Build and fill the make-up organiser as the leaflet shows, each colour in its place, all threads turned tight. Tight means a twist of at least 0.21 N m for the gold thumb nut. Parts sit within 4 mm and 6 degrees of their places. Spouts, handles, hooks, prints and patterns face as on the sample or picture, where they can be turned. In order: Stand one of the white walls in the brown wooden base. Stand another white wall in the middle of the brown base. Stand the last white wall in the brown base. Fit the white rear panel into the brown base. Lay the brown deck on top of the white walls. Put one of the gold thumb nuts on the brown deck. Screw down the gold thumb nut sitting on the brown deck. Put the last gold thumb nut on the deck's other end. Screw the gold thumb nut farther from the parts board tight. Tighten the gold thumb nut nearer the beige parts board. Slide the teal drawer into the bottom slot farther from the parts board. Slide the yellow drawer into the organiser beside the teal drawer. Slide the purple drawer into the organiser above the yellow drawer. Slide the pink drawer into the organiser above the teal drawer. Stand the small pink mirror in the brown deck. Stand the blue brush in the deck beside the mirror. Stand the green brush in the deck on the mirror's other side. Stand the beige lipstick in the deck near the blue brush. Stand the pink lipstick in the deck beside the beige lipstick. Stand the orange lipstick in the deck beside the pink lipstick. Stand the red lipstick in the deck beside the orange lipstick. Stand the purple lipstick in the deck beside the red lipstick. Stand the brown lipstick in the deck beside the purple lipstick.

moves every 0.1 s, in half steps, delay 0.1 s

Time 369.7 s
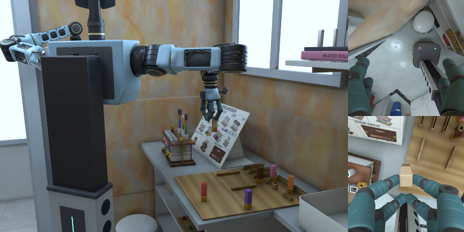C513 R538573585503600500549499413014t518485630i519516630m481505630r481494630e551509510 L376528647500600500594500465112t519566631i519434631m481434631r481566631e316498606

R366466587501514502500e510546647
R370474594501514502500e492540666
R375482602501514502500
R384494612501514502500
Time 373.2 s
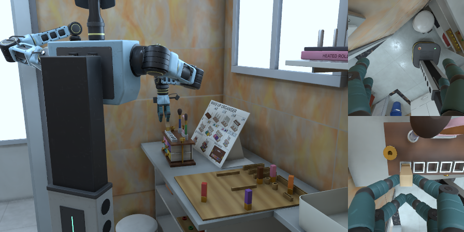C513 R486592653502600499522498403014t518485630i519516630m481505630r481494630e520530586 L376528647500600500594500465112t519566631i519434631m481434631r481566631e316498606

R502512496
R502512496
R501510497
R501508497
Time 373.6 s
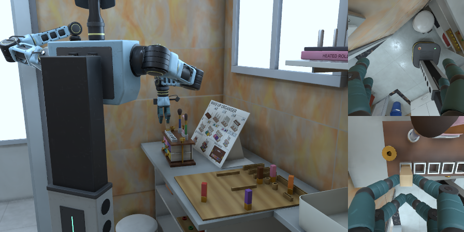C513 R486594653502600499522499403014t518485630i519516630m481505630r481494630e520531585 L376528647500600500594500465112t519566631i519434631m481434631r481566631e316498606

hold
hold
R501498497
hold
hold
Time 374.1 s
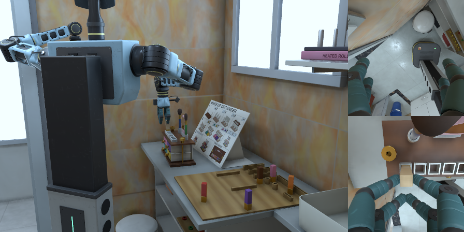C513 R486594653502600499522499403014t518485630i519516630m481505630r481494630e520531585 L376528647500600500594500465112t519566631i519434631m481434631r481566631e316498606

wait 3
Rt500504499i500492498m500492497r500508497
Rt500501499i500498499m500498499r500502499
Rt500498500i500502500m500502500r500498500
Rt500497500i500504500m500504500r500496500
